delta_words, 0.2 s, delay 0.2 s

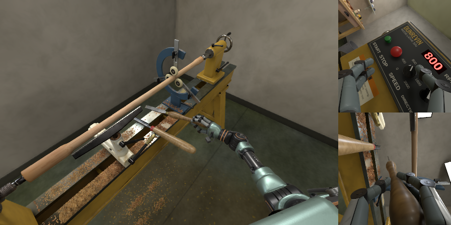R 132 633 543, -80 6 59, -4 -100 6, 12, tips 0 -15 143, 12 12 145, -12 16 146. L -534 592 -167, -97 -24 8, 25 -83 50, 90, tips 0 55 146, 12 -53 146, -12 -52 147. Base. Head -17 46. Camera 1659, 0 72 70, 100 0 0

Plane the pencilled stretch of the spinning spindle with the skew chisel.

R up 1 near 1 tipleft 1 close 11t500521490i500487495m500481491 L left 63 down 13 near 46 tipaway 6 ccw 12 tipleft 2 close 1t500500500i500501500m500500500 B500500500
